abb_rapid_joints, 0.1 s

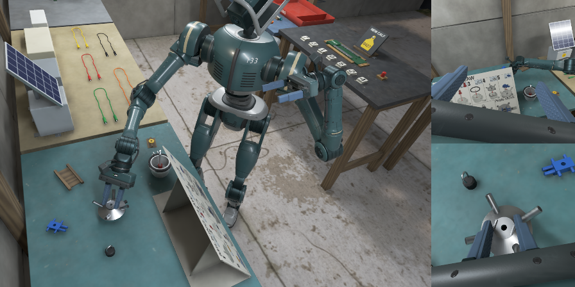R joints 53 19 -45 61 -149 58 22, 707 -190 65, 64 6 -77, 11 -99 1, 35. L joints 42 43 21 140 -86 87 -5, 351 198 466, 64 -74 -21, -76 -56 -33, 110. Torso joints 401. Base. Camera 1155 281 983, -69 -20 -70, -39 91 12
T_ROB_R: MoveAbsJ [53.2,19.3,-45.1,61.0,-149.4,58.0,22.2], vmax, fine, tool0;
T_ROB_R: g_MoveTo 34.5;
T_ROB_L: MoveAbsJ [42.1,42.7,20.7,139.8,-86.4,87.4,-5.2], vmax, fine, tool0;
T_ROB_L: g_MoveTo 110.0;
Set_torso [400.7];
Set_base [0.0,0.0,0.0];

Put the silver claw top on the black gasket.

T_ROB_R: MoveAbsJ [52.3,24.6,-44.2,68.9,-142.1,60.6,14.9], vmax, fine, tool0;
T_ROB_R: g_MoveTo 19.2;
Set_base [-0.1,0.1,0.0];
